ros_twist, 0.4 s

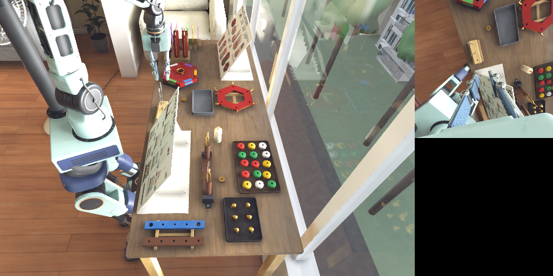R 333 134 286, 0 -1 -100, 93 -37 0, 30. Base. Camera 140 -758 921, 27 60 -75, 92 -39 2

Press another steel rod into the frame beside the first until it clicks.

twist: {linear: {x: -0.015, y: 0.140, z: -0.148}, angular: {x: 0.00, y: 0.00, z: 0.00}}
gripper: {position: 0.029}
cmd_vel: {linear: {x: 0.000, y: 0.000}, angular: {z: 0.000}}
